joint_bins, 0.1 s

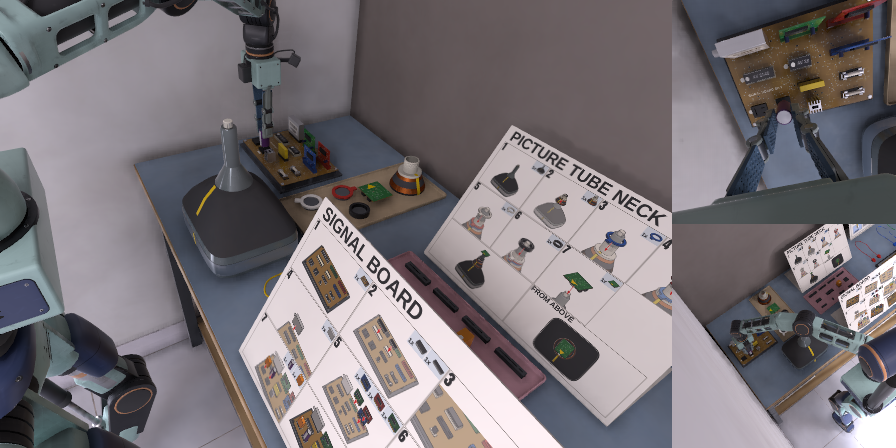R joints -28 75 25 45 -27 64 47, 572 416 90, 1 0 -100, 1 -100 0, 24. Torso joints 423. Base. Camera 182 -525 624, 43 64 -64, 86 -51 6

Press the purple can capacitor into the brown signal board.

128 128 128 128 128 128 128 26 128 128 128 128
